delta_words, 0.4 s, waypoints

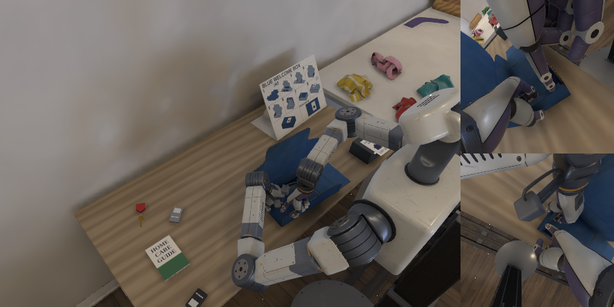R 269 1038 670, 32 77 -55, -45 63 63, 0, tips 33 78 95, 26 144 96, 6 40 64, -10 37 59, -22 37 55. L 177 1128 786, -10 99 -7, -83 -12 -54, 10, tips 15 -32 125, 21 -57 126, 4 -57 125, -12 -58 122, -27 -60 109. Base. Camera 1169, 0 72 70, 100 -1 0

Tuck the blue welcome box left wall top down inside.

R right 1 down 2 away 1 tipnear 1 tipright 1 open 1t500500500i500503497r500500501l500500501 L down 1 tipaway 0 close 10t501488496i500509497m500505499r500509500l500509500 B500501500
